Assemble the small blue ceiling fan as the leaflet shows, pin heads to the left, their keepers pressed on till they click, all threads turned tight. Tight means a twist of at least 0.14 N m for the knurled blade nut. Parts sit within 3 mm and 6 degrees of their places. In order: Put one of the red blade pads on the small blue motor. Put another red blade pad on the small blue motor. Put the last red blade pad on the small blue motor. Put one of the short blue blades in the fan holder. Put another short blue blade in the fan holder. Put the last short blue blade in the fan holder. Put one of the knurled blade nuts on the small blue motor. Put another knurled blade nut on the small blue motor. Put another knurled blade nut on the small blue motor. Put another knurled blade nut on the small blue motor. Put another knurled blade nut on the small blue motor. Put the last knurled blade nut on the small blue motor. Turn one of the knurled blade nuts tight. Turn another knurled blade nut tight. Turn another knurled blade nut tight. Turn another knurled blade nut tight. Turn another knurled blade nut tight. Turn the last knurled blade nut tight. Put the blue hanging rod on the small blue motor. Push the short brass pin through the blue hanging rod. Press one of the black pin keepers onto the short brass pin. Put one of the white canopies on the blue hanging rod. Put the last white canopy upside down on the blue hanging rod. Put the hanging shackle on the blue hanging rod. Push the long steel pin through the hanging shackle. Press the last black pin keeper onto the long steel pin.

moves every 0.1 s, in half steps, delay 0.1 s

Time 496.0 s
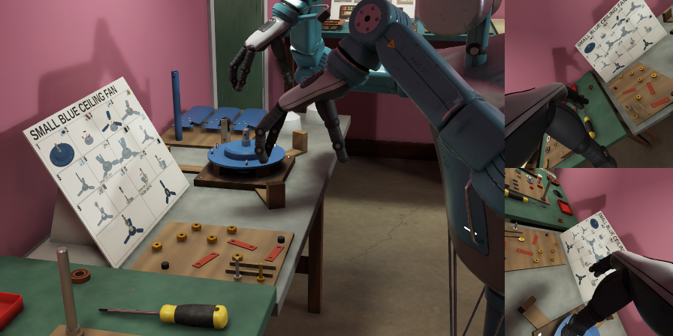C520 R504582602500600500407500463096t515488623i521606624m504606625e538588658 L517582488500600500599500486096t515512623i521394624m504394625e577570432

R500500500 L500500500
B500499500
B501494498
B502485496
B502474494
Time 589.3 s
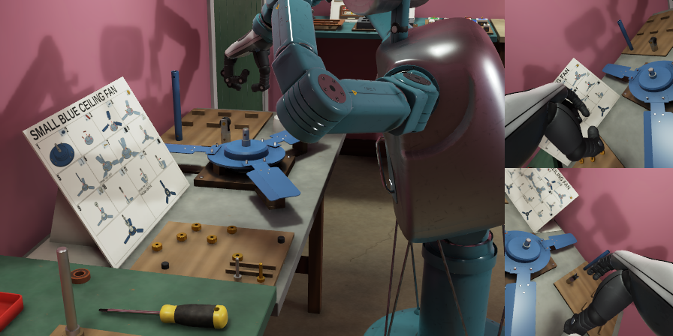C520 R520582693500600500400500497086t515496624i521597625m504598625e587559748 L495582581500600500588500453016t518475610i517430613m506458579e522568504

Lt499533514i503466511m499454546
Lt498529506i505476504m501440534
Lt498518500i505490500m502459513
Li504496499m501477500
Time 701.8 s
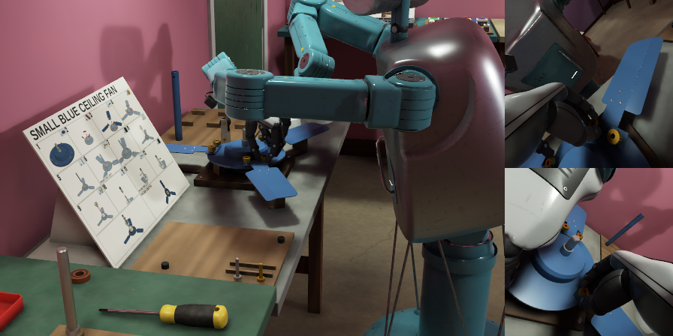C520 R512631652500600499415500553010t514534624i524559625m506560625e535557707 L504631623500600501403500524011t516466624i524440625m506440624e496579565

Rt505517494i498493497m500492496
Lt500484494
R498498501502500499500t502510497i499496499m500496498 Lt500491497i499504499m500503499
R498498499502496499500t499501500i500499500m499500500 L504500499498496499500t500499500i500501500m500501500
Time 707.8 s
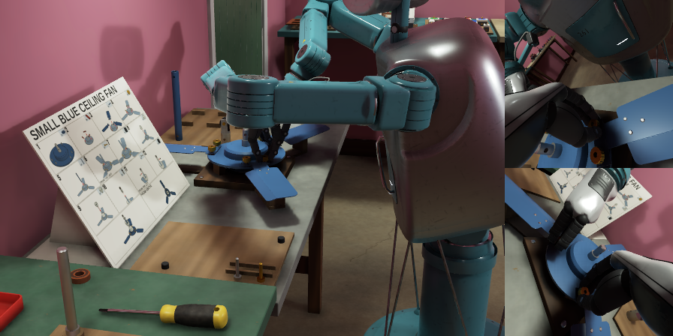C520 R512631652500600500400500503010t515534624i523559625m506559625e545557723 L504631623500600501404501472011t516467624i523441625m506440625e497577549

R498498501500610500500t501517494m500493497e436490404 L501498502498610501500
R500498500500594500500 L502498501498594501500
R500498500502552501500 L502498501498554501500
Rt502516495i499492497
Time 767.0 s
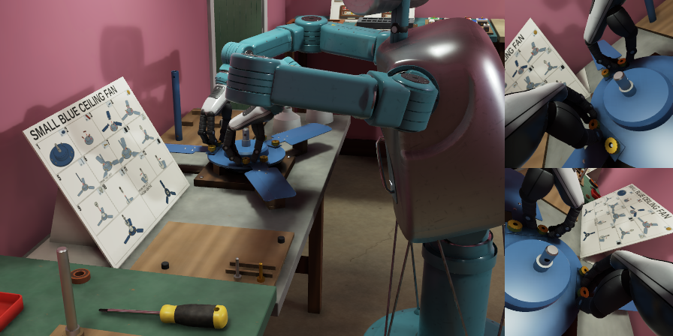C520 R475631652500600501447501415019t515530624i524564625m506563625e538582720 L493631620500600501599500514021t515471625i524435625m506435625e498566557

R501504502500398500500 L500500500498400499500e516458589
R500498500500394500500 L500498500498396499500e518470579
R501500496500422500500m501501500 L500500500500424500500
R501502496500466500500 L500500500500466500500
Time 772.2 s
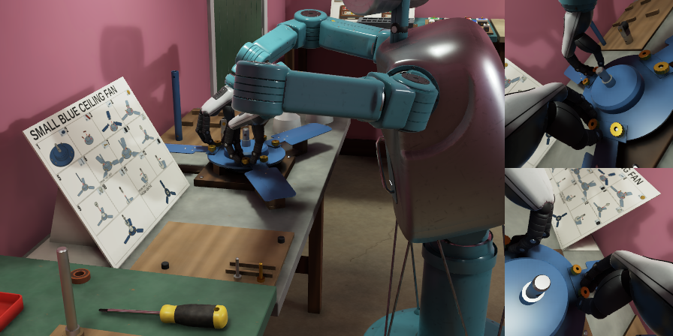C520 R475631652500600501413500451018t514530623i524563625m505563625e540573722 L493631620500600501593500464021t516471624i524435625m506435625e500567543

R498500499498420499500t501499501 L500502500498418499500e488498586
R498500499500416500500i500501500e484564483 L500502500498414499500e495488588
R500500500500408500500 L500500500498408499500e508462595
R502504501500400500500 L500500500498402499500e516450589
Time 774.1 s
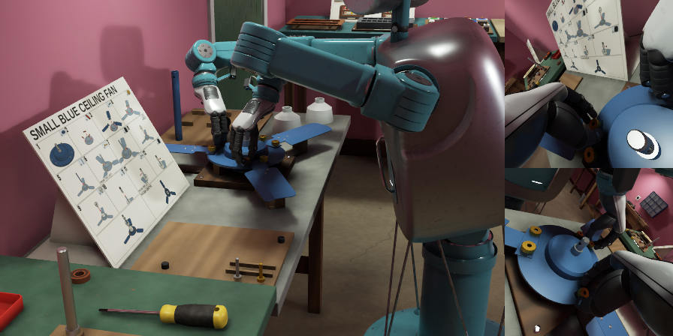C520 R475631652500600500523500403017t515531625i524563626m507563626e529586704 L494631620500600500560500580016t515469624i524438626m506438626e501559573

R500502500500510500500t500504499i500498499m500499499 L500500500500510500500t500496499i500502499m500502499
R500500500499518502500t501510497i499496498m499497498 L500500500500518500500t501486495i499507497m500506496
R500500500500530500500t501516494i498493497m499494496 L500500500500530500500t502477491i498511496m500510495
R500500500500560500500t502518493i498492497m499493497 L498500499500560500500t502477491i498511496
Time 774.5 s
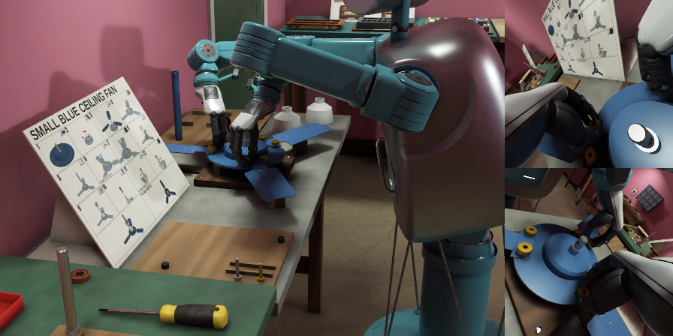C520 R475631652500600500512500401012t515533624i524561625m506560625e531587709 L494631620500600500568500573011t515467624i524440625m506441624e501558571

R501500498500588500500t503520492i498490496m500492496 L498500499500588500500t502477490i498512495m499511495e498484444
R501498498499596502500t503523491i498488496m500492496 L498498499499594502500t503477491i498511496
R499498498498590501500t503524490m500491496 L498498499502590501500t503478491m499510495e502488422
R499498498498586499500i498488496 L498498499502586501500m500509496
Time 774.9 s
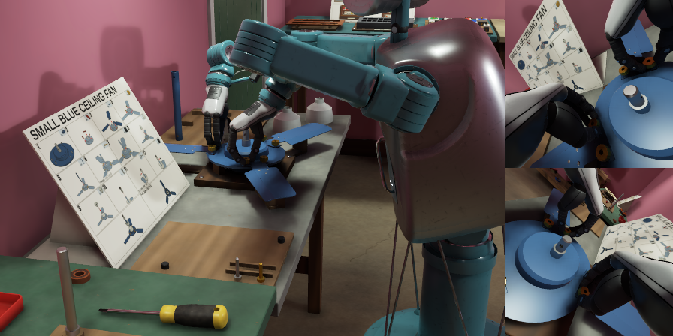C520 R475631652500600501453501412010t515534624i523561625m506559624e538582722 L494631620500600499598500522010t515466623i524441625m506441624e501556558

R501498498498584499500 L498498499500584500500t503479492i498510496m500508496
R499500498498584499500t503522491i498489496m499492497 L498498501500584500500t502481493i498510497e510506416
R499500498498592499500t503521492m499493497 L499498502500590500500t502482493i498509497m500507497
R499498498500598500500t503520493i499491497 L500498500502596499500
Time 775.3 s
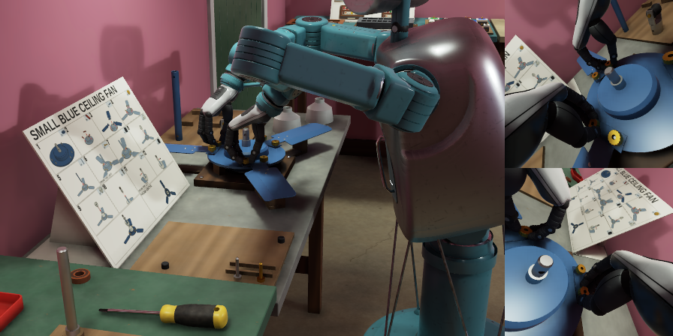C520 R475631652501600500411501455010t514534624i523560625m506559624e539576721 L494631620500600499592500460010t515466624i524441625m505441624e503557540

R496498499500592500500t503519493m500494497 L500500500502592499500t502483494i499508497e520506431
R496498499499582502500e481496472 L500500500500582500500m500507497e520484464
R498498499502576501500t504519493i498492497 L501500502500574500500t502484494
R496498499502572499500i498493497 L499498502500568500500i498508497
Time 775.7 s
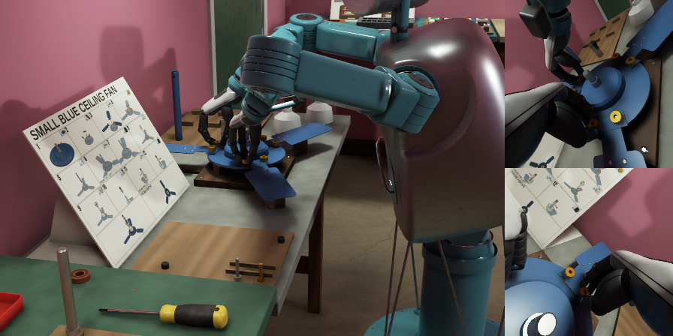C520 R475631652500600499403500524010t514534624i524560625m506559624e533575712 L493631620500600499543499410010t515466623i524441625m506441625e507556530

R496498499502568499500t504518493 L499498502502564501500e494536484
R498498501500564500500 L499498502502564501500t503482494e484574481
R498498499502570501500t504520493 L499498502501570498500e479590492
R498498501501582498500t505522492i499491497m500493497 L501498502500582500500t503480493i498509497m500507497e476598512
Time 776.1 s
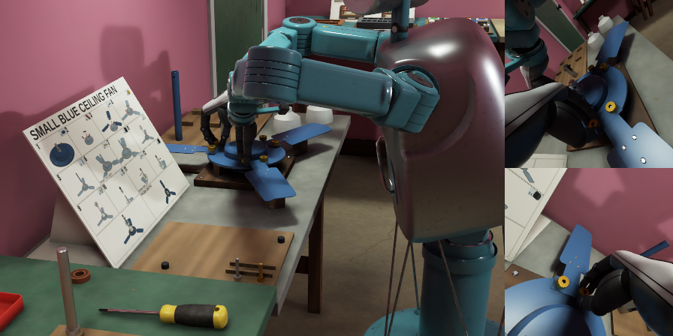C520 R475631652500600499421500561011t514533624i523560624m506559624e528576700 L493631620500600500504500400010t515466624i524441625m506441624e505568528

R498498499501584498500t505523491e479492422 L502498501502582501500
R498498499502554499500 L502498501502554499500
R498498501502520501500 Lt502481493
R499498502
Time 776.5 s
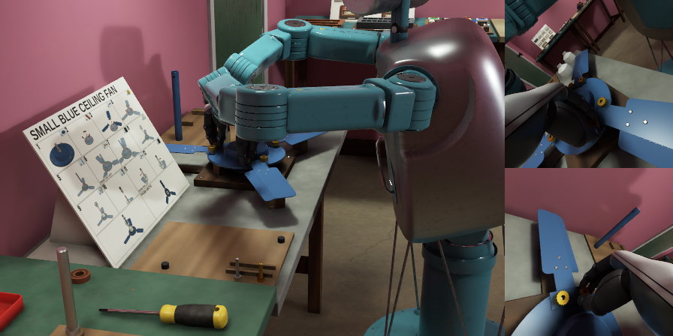C520 R475631652500600500456500590010t514534624i524559624m507559624e525575690 L493631620500600501459501409010t516466624i523440625m506441625e502578531

Rt505521492 Lt501482493i499509497m500506497
hold
R498498501501500498500t503515495i498494498m499495498 Lt501487496i499506498m500504498
R498498501501498498500t501504499i499498500m500498500 L503500503498498501500t501496499i499501499m500501499
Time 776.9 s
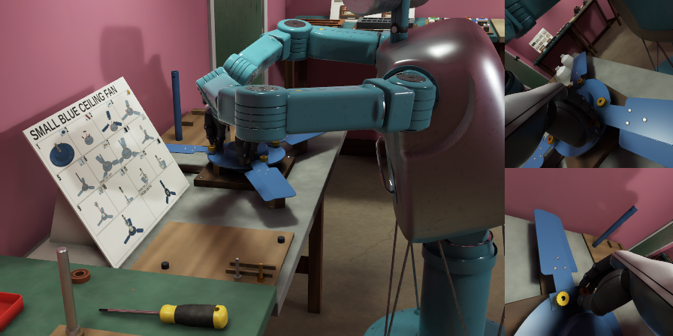C520 R475631652499600500457500590010t514534624i524559624m507559624e525575690 L493631620500600501459501409010t515466624i524441625m506441625e502578531

R498500501501494498500t500499500i500501500m500501500 L502500501498492501500t501501500i499499500m500499500
R499500502501484498500t500499500i501501500m501501500 L502500501498482499500t501501500i500498500m500499500
R499500502501470498500t500499500i501502500m500502500 L502500501498470499500t501501500i500498500m500498500
R499500502500448500500i500502500m500502500e513486545 L502500501500448500500t500501500i500497500m500497500
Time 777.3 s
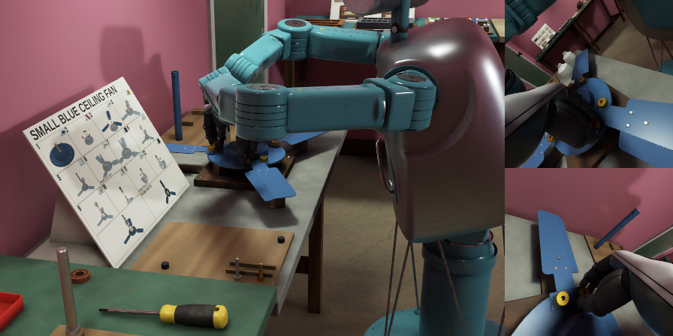C520 R475631652500600500449500586015t514531624i524561625m507560625e526574693 L493631620500600500468500405015t515469624i523439625m506440625e503577530

R500500500500430500500i500501500 L500500500500428500500i500498500e517456476
R502500501501422498500t500500499 L501500498500422500500
R501502502501422498500t500501499 L502502499500424500500e510470492
R499500502498424499500 L502500501500426500500e501498498
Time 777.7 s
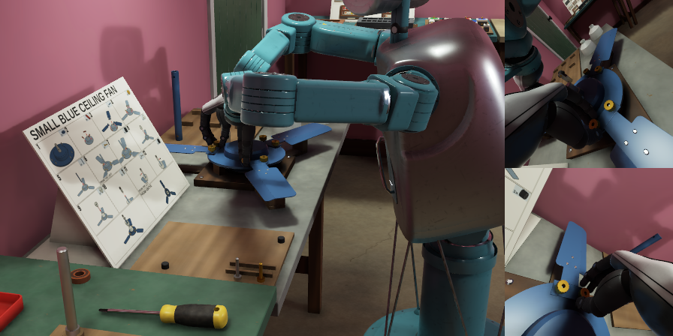C520 R475631652500600501413500550017t514530624i524562625m506562625e530572706 L493631620500600500517500402018t515470624i523437625m506438625e506569526

R499500502498422499500 L500500500500420500500m500499500
R499502502501414498500e534504561 L498502501500412500500
R500500500501408498500 L499498502502408501500
R501498502500410500500e529506545 L499498502502408501500
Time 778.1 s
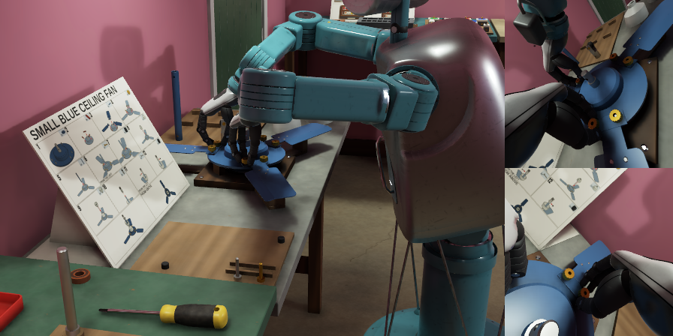C520 R475631652500600501400500491017t515530623i525562625m506562625e537573718 L493631620500600500570500429018t515470624i524437625m506437625e503569532

R499500504498412499500e522506533 L498500501500412500500t500501500i500499500
R498500501498416499500 L500500500498414499500m501499500
R498500501498418499500t500499500i500501500m500501500 L500500500498416499500e485492587
R498500499498418499500e491548494 L500502500498418499500
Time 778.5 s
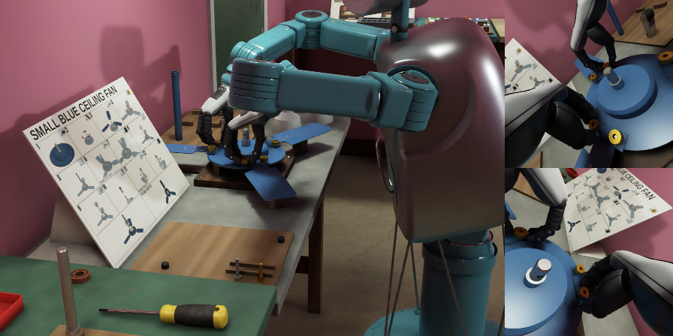C520 R475631652500600501425500434017t514530623i525562625m506562625e540576722 L494631620500600501599500485020t515471624i524436625m506436625e498568549

R498500499500412500500e479566476 L500500500498412499500e499478591
R500502500500406500500 L502500501498406499500e512450594
R499502502500398500500 L500500500498398499500e516456587
R500498500500396500500m500501500 L500498500498396499500e517474577
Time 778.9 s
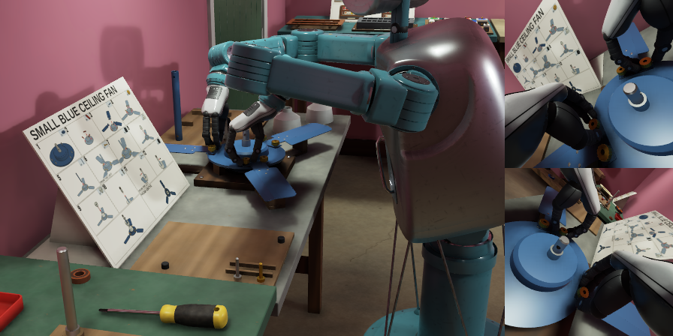C520 R475631652500600500481500402018t514530623i525563625m506563624e534586714 L493631620500600500587500549020t515471624i524436625m507436625e500561567

R501502496500426500500t501500501 L500500500498428499500
L500498500499470502500e506494522
R502502499502494501500m500504501
Rm500504502
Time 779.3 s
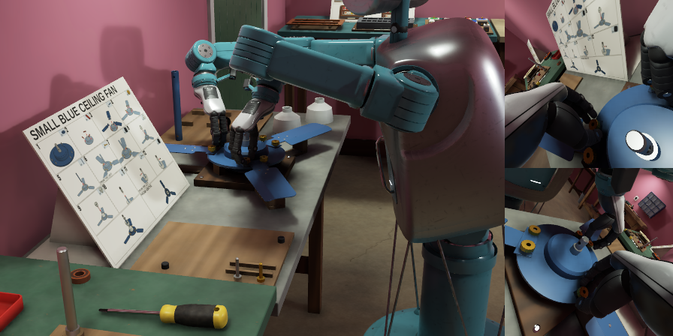C520 R475631652500600499523499403018t515529624i525563625m506562624e529587704 L493631620500600500559500581020t515471624i524436625m507436625e501559574

Rt500502500i499500500m500502501 Lt500499500
R500502500502502501500t500505500i499497501m500497501 L500502500500502500500t500496500i500503500m500504500
R500502500502504501500t500505500m500496500 L500500500500504500500
R499502502502506501500t501500500i500496500m500495500 L500500500501506498500t500496500i500504500m500504500
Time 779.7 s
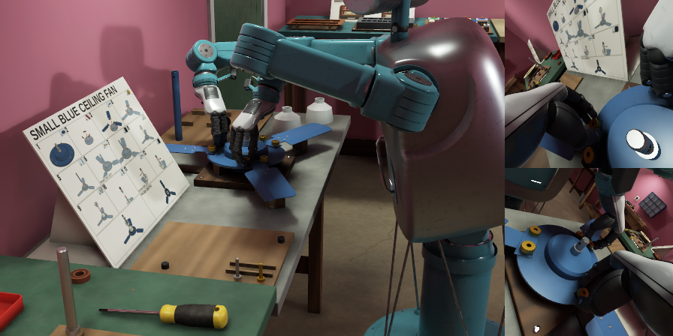C520 R475631652500600499522499402015t515531625i524561626m506561625e529587705 L494631620500600500560500580015t515469624i524438625m507439625e501560574

R498502499502508501500t501506498i500498499m500499499 L500500500500510500500t500501500i500504500m500503500
R500502500502516501500t501513496i499496498m500497498 L500500500500516500500t500497499i500501500m500501500
R500500500500526500500t502520493i499493497m499494497 L500500500500526500500t501486495i499505498m499505497
R498500499500554500500t503521493i498492497m499492497 L500500500500554500500t503476491i498510496m499509495
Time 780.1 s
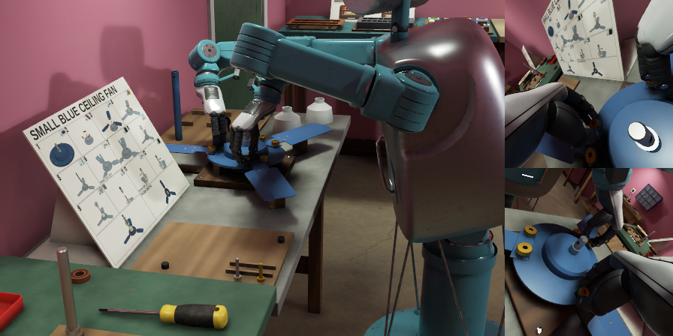C520 R475631652500600500506500400012t514533624i524560625m506560625e531587709 L494631620500600500573500569012t515466623i524439625m506441624e501559572

R498500499500586500500t503519494m499493497 L498500499500584500500t503474489i498512495m499511494e499482448
R498500499500596500500t503521492i498491497m500492496 L498498499500594500500t503475490i498513495m500510496
R498500499498592499500t503523491i498490496m500491495e533466548 L498498499500590500500
R499500498498588499500 L498498501502588501500
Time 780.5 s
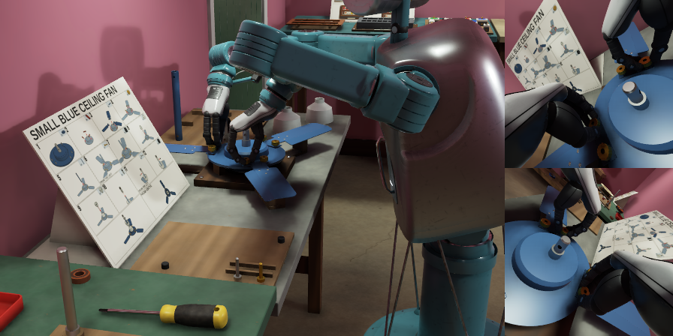C520 R475631652500600501443501418010t514534624i524559625m506559624e538583721 L494631620500600499600500509010t515466623i524439625m507441624e501556559

R499500498498586501500m499492496 L499498502502586501500e506502415
R498500499498586501500e502480501 L499498502501586498500t502477491i498512496m499509496
R498498499500592500500 L499498502501590498500
R496500499500600500500 L499500502500598500500t502480492i498511496m499508496e520510416
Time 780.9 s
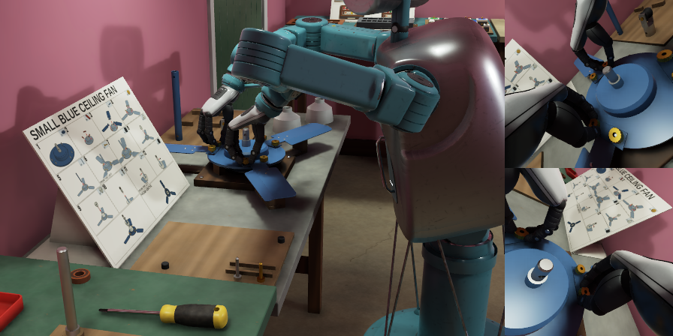C520 R475631652501600500405501470010t513534624i523559624m505559624e539578722 L493631620500600499584499446010t515466623i524439625m506441624e503558540

R496498501500594500500t505521492i499491497 L499500502500592500500t502480493
R496498501499582502500e481496470 L501500502501582498500t502481493i498510497m500507497e519488460
R496498501502576501500 L502500501501574498500
R498498501502572499500e468494442 L502498501502570501500
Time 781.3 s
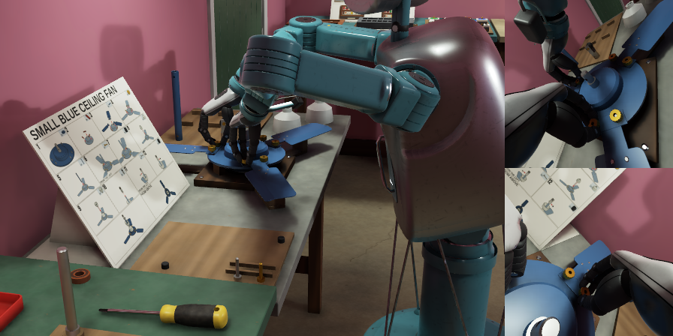C520 R475631652500600499402500522010t513534624i524558624m505559624e533576712 L493631620500600499545499411011t515466624i523439625m506441624e507556530

R496498501502568499500t505520492i498492497m501493497 L501498502502566501500e497522489
R497498503502566501500 L501498504500564500500t502482494i499510496e486554490
R497498503502570501500 L501500502500568500500e480586490
R498498501501582498500e476500427 L501500502501580498500e476598506
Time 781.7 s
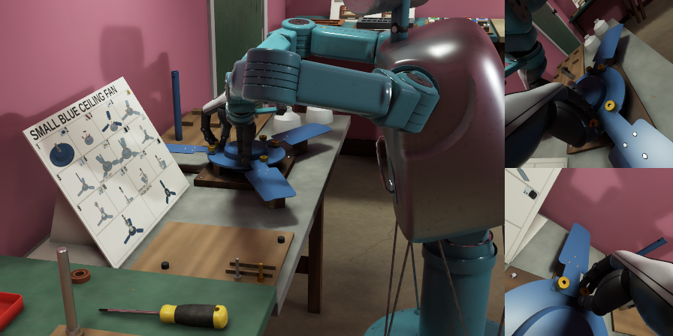C520 R475631652500600499425500566010t513534624i524558624m506560624e528576700 L493631620499600500498500400011t515467624i524440625m506442624e505567528

R498498501501584498500e480484420 L502498501501584498500
R499498502502556501500t506520493i498493498 L504498501501556498500t501482493i498508497m500505497
Rt507520493 L504498501500522500500
hold
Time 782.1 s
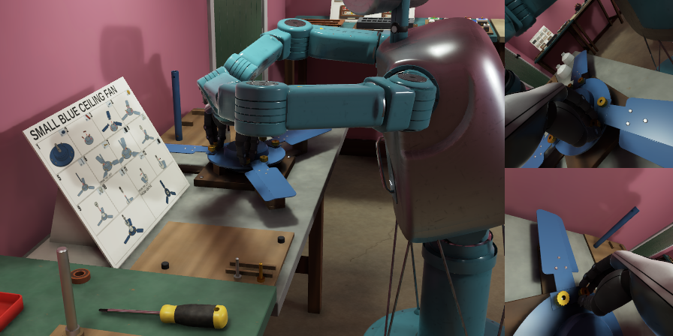C520 R475631652499600500456500590010t513534623i524559625m506560624e525575690 L493631620500600501459500409011t515466624i523439625m506441624e502576531

R499498504501502498500 Lt501481493i499510497m500506497
Lt502479492i498511496m499507497
Rt506519493 Lt502477492i498512496m499509497
Lt502478492
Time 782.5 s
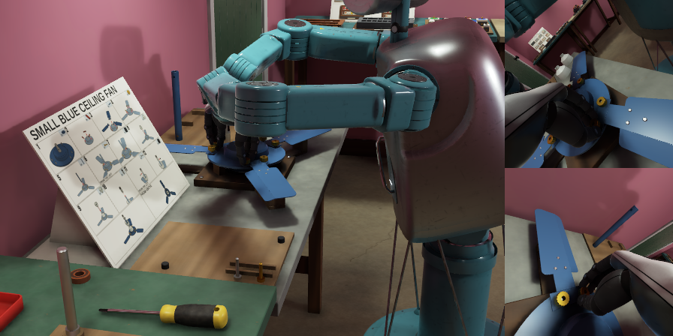C520 R475631652500600499456500590010t514534624i524559625m506560624e525575690 L493631620500600501459500409011t515466624i523439625m506442624e502576531

hold
Lt502480492i498511496m500507496
Lt501481493i498510497m500506497
Rt506518493m499493497 Lt501482494
Lt501483494i499509497
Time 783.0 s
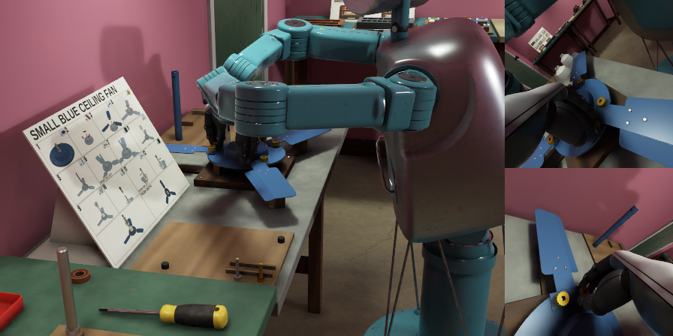C520 R475631652500600500456500590010t514534624i524559625m506560624e525575690 L493631620500600501459500409011t515466624i523439625m506442625e502576532

hold
Rt503511497i499496499m500496499 Lt501490497i499506498m500503499
R498500501501498498500t500502500i500499500m501500500 L502500501498496499500t500498500i499501500m500501500
R498500501501492498500t499499500i500501500m500501500e501490502 L502500501498490499500t500501500i499499500m500499500
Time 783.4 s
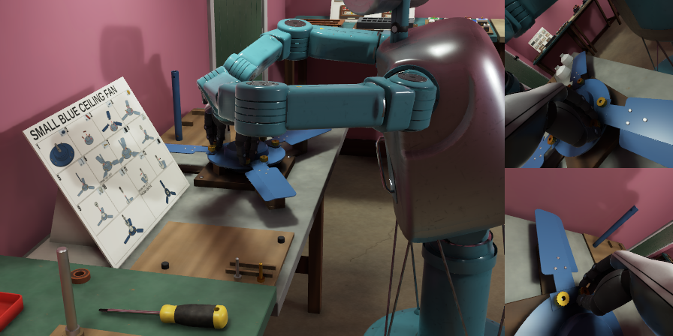C520 R475631652500600500456500590011t515533624i524559625m506560624e525575690 L493631620500600500460500408012t515468624i523439625m506441625e502576532

R499500502501482498500t500499500i500502500m500502500 L502500501500482500500t500501500i500498500m500498500
R499500502501466498500t500499500i500503500m500502500 L502500501500466500500t500501500i500497500m500498500
R499500502500444500500m500502500 L500500500500444500500t500501499i500497500m500497500
R501500502500430500500 L500502500500430500500i500499500e517448482
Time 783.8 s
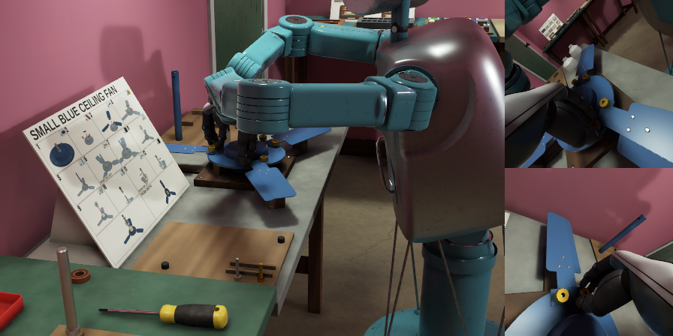C520 R474631652500600500434500575017t514530624i524562625m506562624e527573696 L493631620500600500485500401017t514470625i523436625m506439625e504573528

R501500502500426500500t500500499m500499500 L500502500500426500500t501501499m500497500
R499500502500426500500m500499500 L502500501500426500500e509466496
R499500502500426500500e528494559 L502500501501428498500e499512498
R500500500501422498500 L500500500501422498500t500500501i501499500e490528508
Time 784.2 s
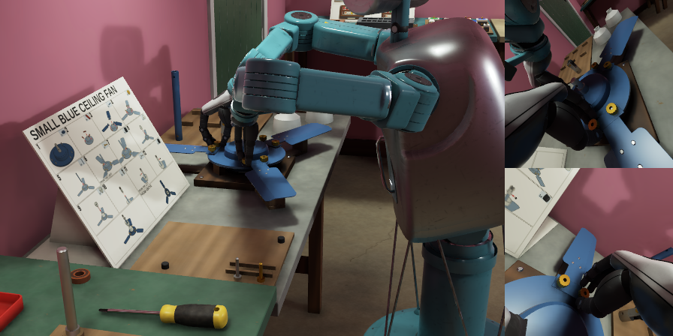C520 R475631652500600500403500523017t515530624i524562625m506562624e532572709 L494631620501600499543499410020t515471624i523436625m506436625e506567527

R500500500501416498500 L498500499500412500500m501499500
R499500502500410500500 L498498501499408502500
R499500504500410500500e529508545 L499498502501408502500
R499498504498412499500t499501500e523500531 L499500502500412500500
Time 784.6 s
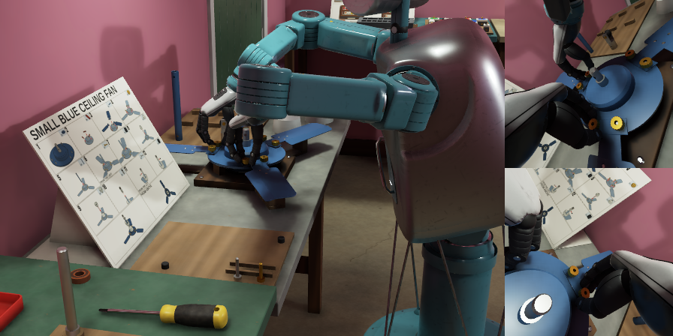C520 R475631652500600501406500467017t515530624i524562625m506562624e538573720 L494631620500600500586500449020t515471625i524435625m507436625e501568536

R499498502498414499500t500501500 L500500500500414500500
R498498501498418499500t500500501i500501500 L500500500498416499500
R498500499500420500500 L500502500498418499500e490496584
R498500499500412500500e479576476 L500502500498412499500e501474591
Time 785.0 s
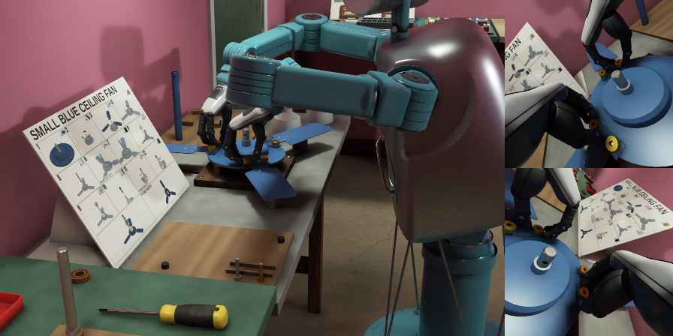C520 R475631652500600501441501419018t514530624i524563625m506562624e539578722 L493631620500600501600500508020t515471625i524435625m507436625e498568553

R498500499500404500500i500501500m500501500e469580454 L500500500498406499500e514448595
R499504502500398500500 L500500500498398499500e517460591
R500500500500396500500 L500498500498396499500e518474579
R503500497501426498500m501502501 L500498500500428500500
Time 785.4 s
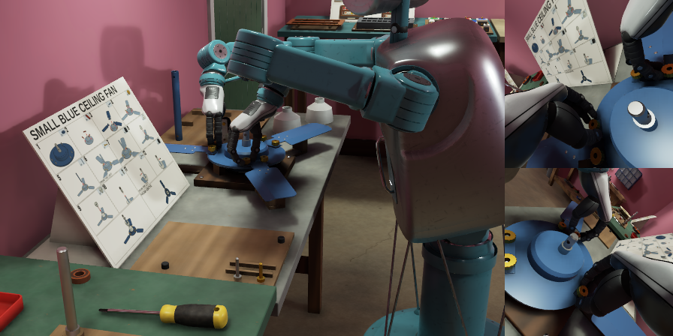C520 R474631652500600500510500401017t514530624i524564625m505561624e531588708 L494631620501600500569500572020t515471625i524435625m507435625e501560571

Rm501504502
R501502498502494501500 L501502498500496500500
Rm501505502
L500500500
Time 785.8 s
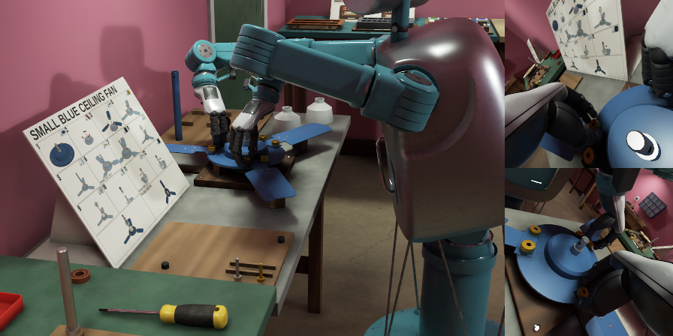C520 R475631652500600499524499403018t514530624i524564625m507562625e529588704 L493631620500600500559500581020t515471625i524435625m507435625e501560573

Rm500505501
Rm500505501
Rm500506501
Rt501498500i500502500m500508501
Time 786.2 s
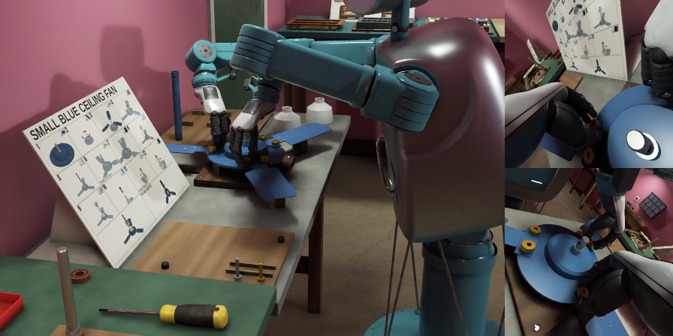C520 R475631652500600499524499403018t514530624i524564625m507563625e529588704 L493631620500600500559500580020t515471625i524435625m507435625e501560573

hold
Rm500508502
Rt500499500
R499492498
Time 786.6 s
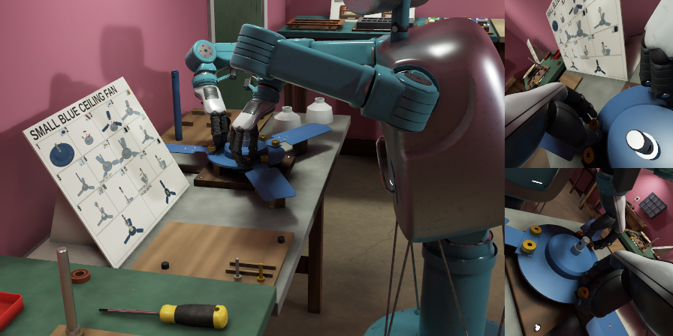C520 R475631652500600499524499403023t515528624i524566625m507566625e529588704 L494631620500600500559500580020t515471625i524435625m507435625e501560573

R497474497502502501500
R487452494502512501500m499502501
R469432492502532501500m500497499
R454432486502548499500m500496499
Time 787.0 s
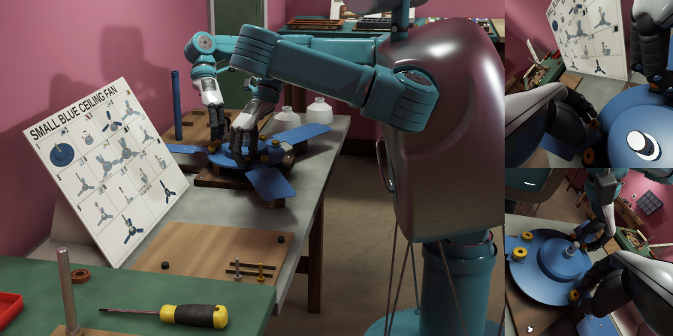C520 R472622651500600500513500401025t515528624i524566625m506570626e528583703 L493631620500600500559500580020t515471625i524435625m507435625e501560573

R445446481500558500500
R441466480500562500500
R439484480500562500500m500499500
R439496480501562502500e496480482
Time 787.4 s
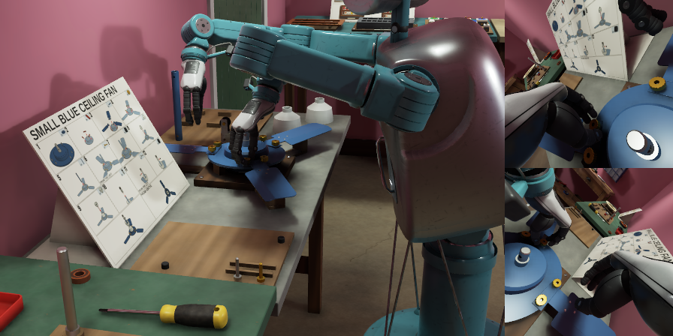C520 R460613647501600500470500405024t515528624i524566625m506567625e527578698 L493631620500600500559500580020t515471625i524435625m507435625e501560573

R439500480501562502500
R439508482499562502500
R439522480499562502500
R443542483499558502500
